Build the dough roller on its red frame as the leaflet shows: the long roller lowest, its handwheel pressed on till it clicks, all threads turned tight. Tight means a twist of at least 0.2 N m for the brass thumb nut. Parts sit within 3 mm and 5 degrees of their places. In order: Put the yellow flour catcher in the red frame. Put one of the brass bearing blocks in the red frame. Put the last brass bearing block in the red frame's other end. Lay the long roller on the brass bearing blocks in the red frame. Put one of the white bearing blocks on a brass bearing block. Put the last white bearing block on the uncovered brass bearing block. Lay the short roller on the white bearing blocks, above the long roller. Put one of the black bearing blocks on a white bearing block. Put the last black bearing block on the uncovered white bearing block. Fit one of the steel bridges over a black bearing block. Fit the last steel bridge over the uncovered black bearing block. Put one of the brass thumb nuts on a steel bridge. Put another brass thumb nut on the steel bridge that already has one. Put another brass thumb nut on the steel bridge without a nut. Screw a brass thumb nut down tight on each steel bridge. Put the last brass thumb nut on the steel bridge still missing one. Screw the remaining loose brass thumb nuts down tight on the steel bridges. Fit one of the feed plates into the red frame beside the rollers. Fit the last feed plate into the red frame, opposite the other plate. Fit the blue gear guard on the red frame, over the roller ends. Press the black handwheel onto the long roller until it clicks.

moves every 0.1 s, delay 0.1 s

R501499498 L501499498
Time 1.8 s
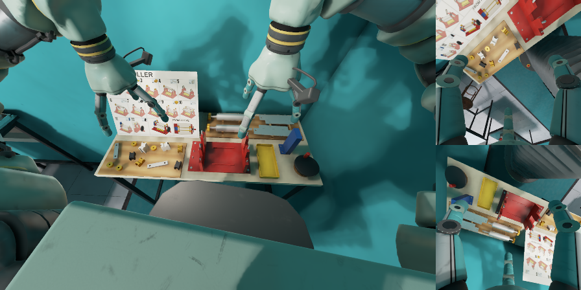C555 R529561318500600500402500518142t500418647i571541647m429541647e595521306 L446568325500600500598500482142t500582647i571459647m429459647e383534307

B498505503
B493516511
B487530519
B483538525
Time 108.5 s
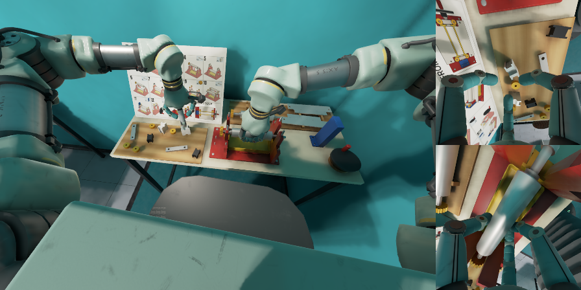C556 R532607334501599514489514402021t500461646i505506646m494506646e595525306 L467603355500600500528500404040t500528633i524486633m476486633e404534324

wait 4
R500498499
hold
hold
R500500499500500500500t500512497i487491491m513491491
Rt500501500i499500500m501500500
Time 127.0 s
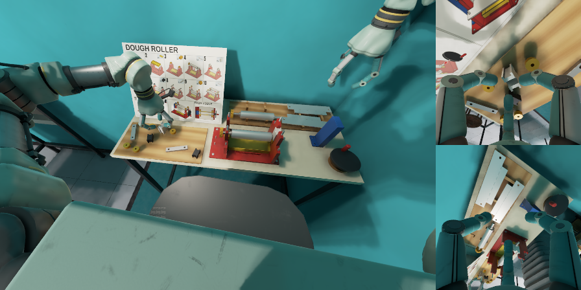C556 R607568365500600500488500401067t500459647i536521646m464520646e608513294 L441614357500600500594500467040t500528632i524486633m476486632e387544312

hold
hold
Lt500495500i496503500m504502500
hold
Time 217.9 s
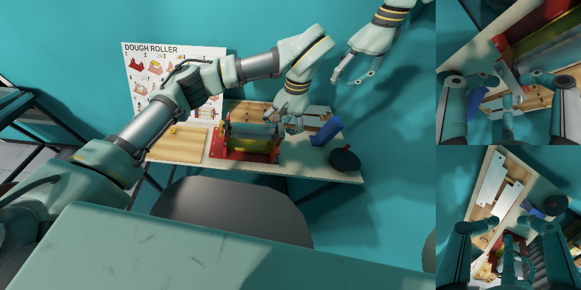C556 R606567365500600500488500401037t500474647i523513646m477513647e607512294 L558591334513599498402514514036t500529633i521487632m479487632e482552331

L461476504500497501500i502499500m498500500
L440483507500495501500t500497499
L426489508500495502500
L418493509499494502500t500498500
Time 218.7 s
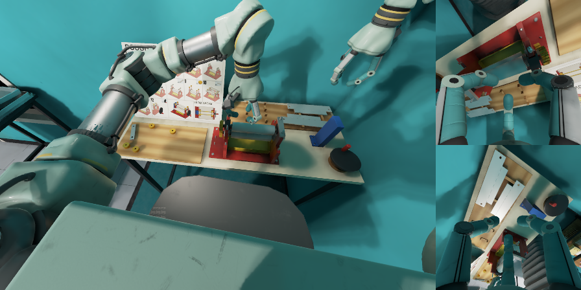C556 R607567365500600500488500401037t500474647i523513646m477513647e607512294 L521584339511599499401511505037t500527633i523487632m477487632e452548337

L415496509499494503500e425500488
L415498510500494503500e426501484
L415502510500494503500
L416506510500494503500
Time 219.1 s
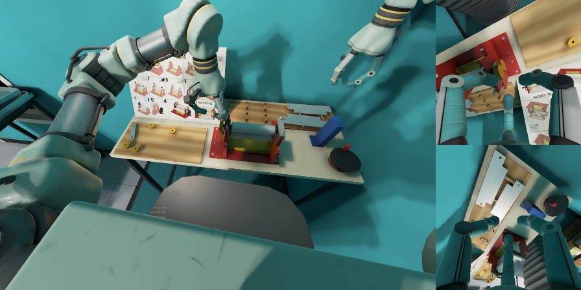C556 R607567365500600500488500401037t500474647i523513646m477513647e607512294 L495583343508600499400508499037t500527633i523487632m477487632e428548335

L417510509499494503500
R499499498 L418514509500494503500
L418517509500494503500
L418518509500494503500
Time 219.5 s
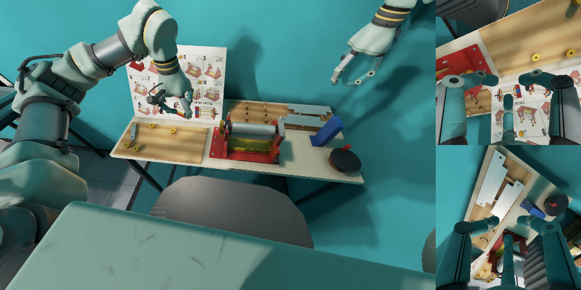C556 R607567365500600500488500401037t500474647i523513646m477513647e607512294 L469586346506600499400506492037t500527633i523487632m477487632e405549326

L418519509500494502500
L419519509500494502500
L419520509500494503500
L419519509500494503500
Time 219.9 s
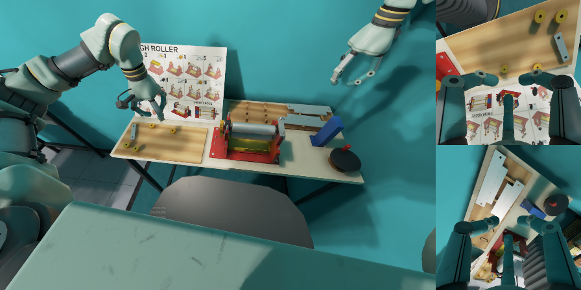C555 R607567365500600500488500401037t500474647i523513646m477513647e608513294 L444593350504600499401504486037t500527633i523487632m477487632e387550313

L420520509500494503500
L426521508501495503500
L435524507501495503500
L454528504
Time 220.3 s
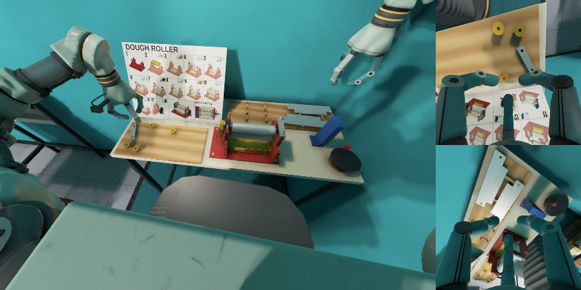C555 R607567366500600500488500401037t500474647i523513646m477513647e608513294 L419600353501600499402501480037t500527633i523487632m477487632e376551300

L473529502
L489525500
L497518500
L500510499
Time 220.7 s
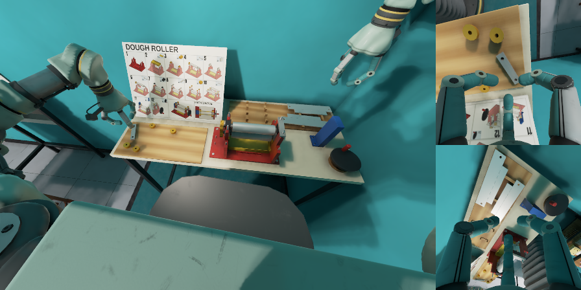C555 R607567366500600500488500401037t500474647i523513646m477513647e608513294 L410609354500600499403500478037t500527633i523487632m477487632e373553294

hold
hold
hold
hold
hold
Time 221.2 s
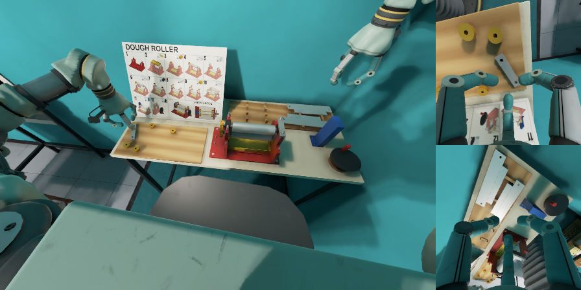C555 R607567366500600500488500401037t500474647i523513646m477513647e608513294 L410611354500600500403500478037t500527633i523487632m477487632e372554294

hold
L502498499
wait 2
L503508499
L503518499
L503528498
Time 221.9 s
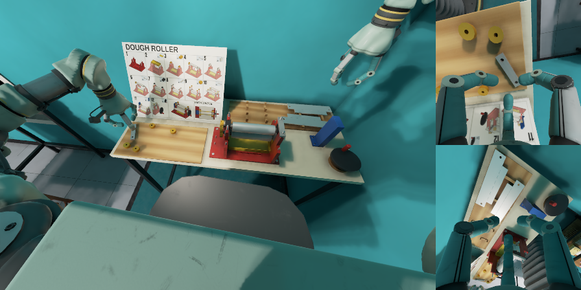C555 R607567366500600500488500401037t500474647i523513646m477513647e608513294 L410612354500600500403500478037t500527633i523487632m477487632e372555294

L501530498
L501525498
L500518499
L501510499
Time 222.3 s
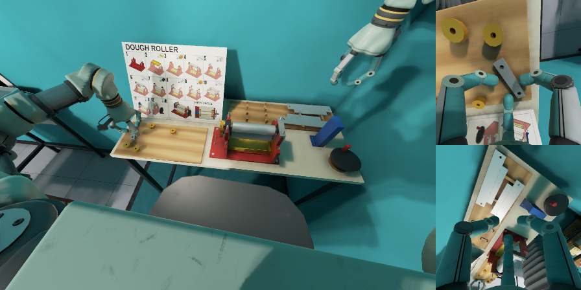C555 R607567366500600500488500401037t500474647i523513646m477513647e608513294 L411621354500600500403500478037t500527633i523487632m477487632e373558294

hold
hold
Lt500495500i497502501m503502501
Lm504502501
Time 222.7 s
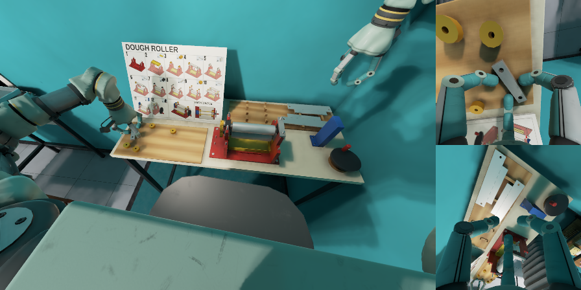C555 R607567366500600500488500401037t500474647i523513646m477513647e608513294 L411623354500600500403500478037t500527633i523487632m477487632e373559294

Lt500495500i496503500m504502500
Lt500497500i495503500m505503500
Lt500497500i495503500m505503500
Lt500502500i495503500m505503500
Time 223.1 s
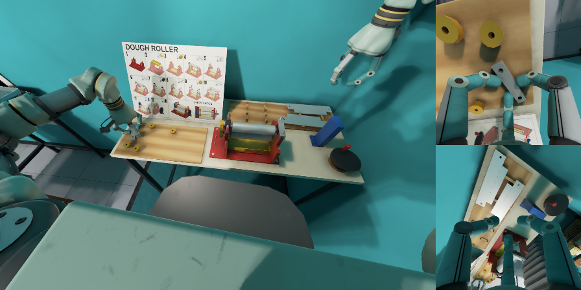C555 R607567366500600500488500401037t500474647i523513646m477513647e608513294 L411623354500600500403500478026t500522633i518489633m482490633e373559294

Li495503499m499500499
Li495503499
Li495503500
Lt500496499i498502499m503502499
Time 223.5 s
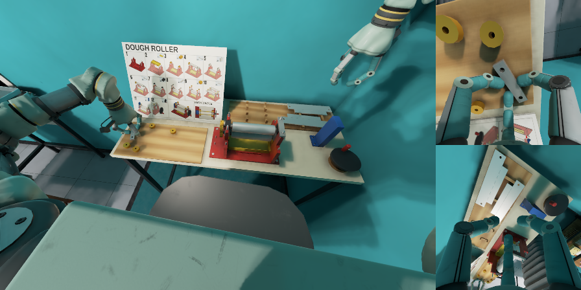C555 R607567366500600500488500401037t500474647i523513646m477513647e608513294 L411623354500600500403500478023t500524633i513492633m483490632e373559294

Lt500492496i495504495m509505495
Lt500489494i491506491m513507492
Lt500490494i491508491m510507493
Lt500489495i492509494m507507496
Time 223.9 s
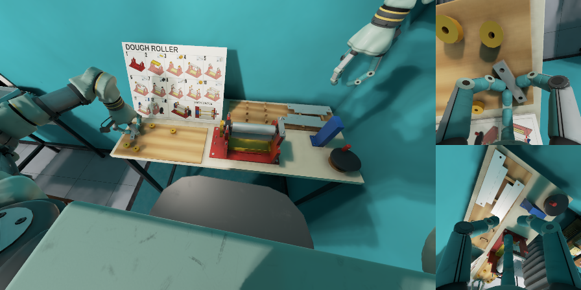C555 R607567366500600500488500401037t500474647i523513646m477513647e608513294 L411623354500600500403500478014t500522632i508492630m491492629e373559294

Li495509496m503507498
Li494508495m506507496
Lt500489494i494508494m506507495
hold
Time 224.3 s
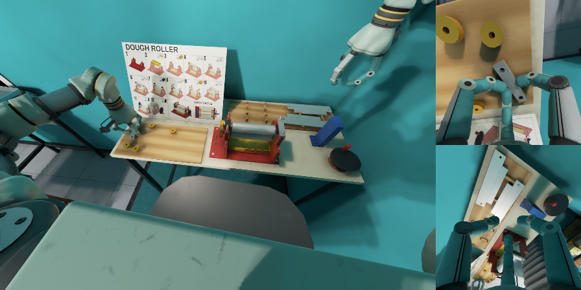C555 R607567366500600500488500401037t500474647i523513646m477513647e608513294 L411623354500600500403500478012t500522633i506492630m493492630e373559294

hold
L503489498
L509478498500501500500
L527470496500503499500
L547468494500505499500
L565469491500506499500
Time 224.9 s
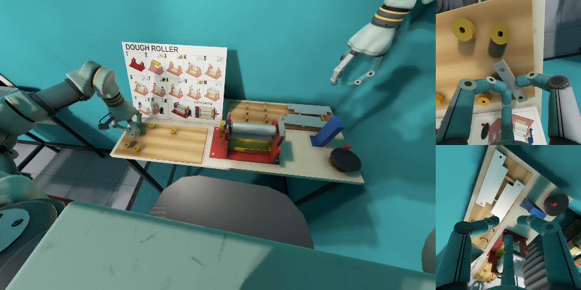C555 R607567366500600500488500401037t500474647i523513646m477513647e608513294 L415617353500600500402500479012t500522633i506492630m493492630e373558295

L576469489500507499500
L580468488500507499500
L581468488501508498500
L581468488500508498500
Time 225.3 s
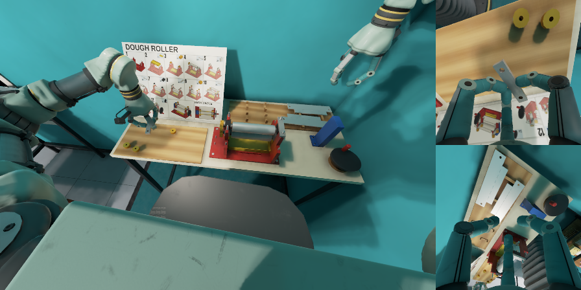C555 R607567366500600500488500401037t500474647i523513646m477513647e608513294 L437608351501600500401501486012t500522633i506492630m493492630e380557305

L581468488500508498500
L582468488500508498500
L582468488500508498500
L582468488500508498500
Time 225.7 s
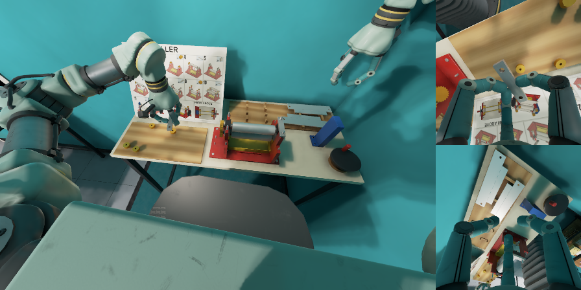C555 R607567365500600500488500401037t500474647i523513646m477513647e608513294 L462599347503600500400503495012t500522633i506492630m493492630e395555319

L581468487500507498500
L581468487500507498500
L580469487500507499500
L575471489500507499500
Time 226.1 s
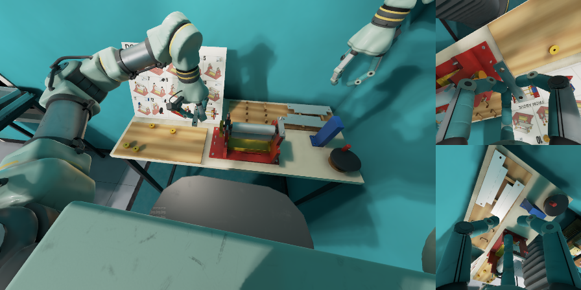C556 R607567365500600500488500401037t500474647i523513646m477513647e607512294 L488589344505600500400505503012t500522633i506492630m493492630e416551331

L567474490501507499500
L554481492501506498500
L541489493
L525500495
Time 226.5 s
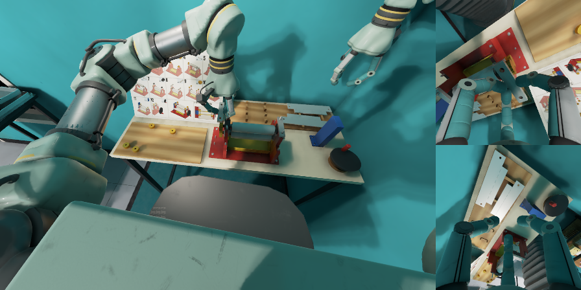C556 R606567365500600500488500401037t500474647i523513646m477513647e607512294 L508582341505600500401505510012t500522633i506492630m493492630e437545336

L514508497500501499500
L505513498
L501512499
L499508499
